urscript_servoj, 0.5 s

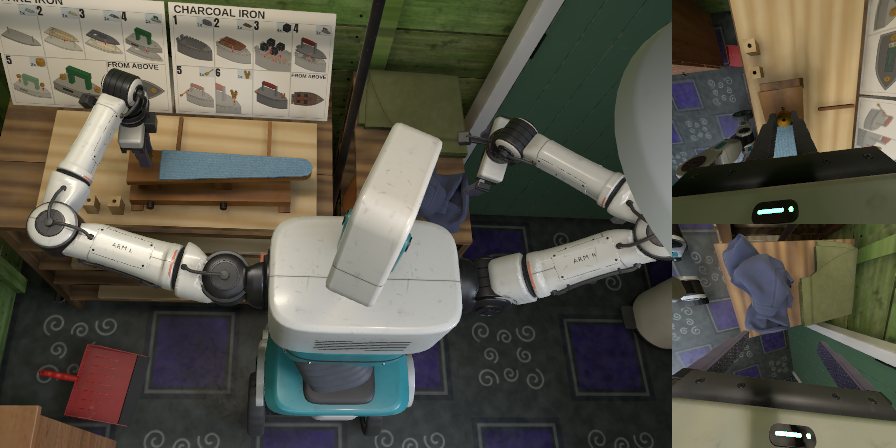R joints -4 129 18 133 -70 62 -21, 387 -301 272, 34 -6 -94, 90 -29 34, 128. L joints 102 79 -95 98 -87 97 111, 415 463 184, 0 0 -100, 100 4 0, 26. Torso joints 368. Base. Camera -300 158 1425, 41 -10 -91, -1 -99 11
servoj([-0.0658, 2.2560, 0.3203, 2.3127, -1.2300, 1.0880, -0.3683]) # right
rq_move(0) # right
servoj([1.7805, 1.3779, -1.6548, 1.7125, -1.5158, 1.6867, 1.9424]) # left
rq_move(202) # left
set_torso([0.368])
set_base([0.000, 0.000, 0.0000])

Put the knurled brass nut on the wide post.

servoj([1.7588, 1.3961, -1.6600, 1.6931, -1.5226, 1.6574, 1.9045]) # left
rq_move(255) # left
set_base([0.000, 0.000, 0.0001])
